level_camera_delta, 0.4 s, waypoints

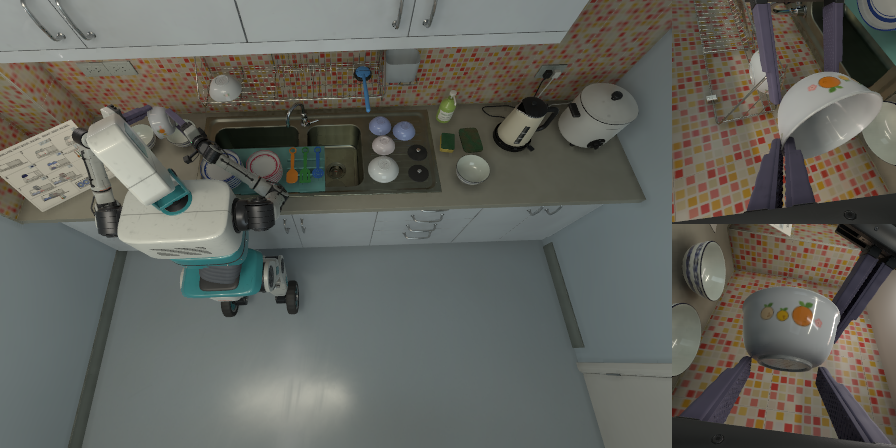R -698 1068 933, -73 0 69, 0 -100 0, 84. L -776 1007 933, 50 33 80, -20 94 -27, 4. Base. Camera 1350, -2 92 39, 100 2 0

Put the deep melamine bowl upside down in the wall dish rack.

R500500500500500500463 L500500500500500500496 B500500500
